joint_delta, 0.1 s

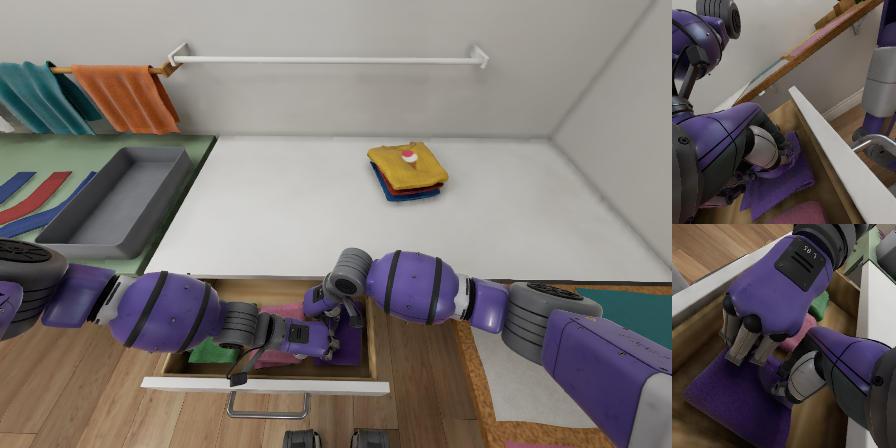R joints 59 23 -81 92 -129 61 157, 338 17 727, -1 -27 -96, 0 96 -27, 4, tips 17 30 125, 21 50 126, 3 49 126, -12 47 122. L joints 80 42 -126 104 39 4 2, 255 28 732, -1 -27 -96, 0 96 -27, 0, tips 14 -43 124, 21 -55 126, 5 -54 125, -13 -50 123. Torso joints 474. Base. Head 0 52. Camera 140 0 1357, 62 0 -78, 0 -100 0

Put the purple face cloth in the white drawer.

R498489499485497497498496t503541480i496475487m502487493r500500500 L501502489489497515501500t506462478i498525487m500512494r501503499 B500500500 E500500
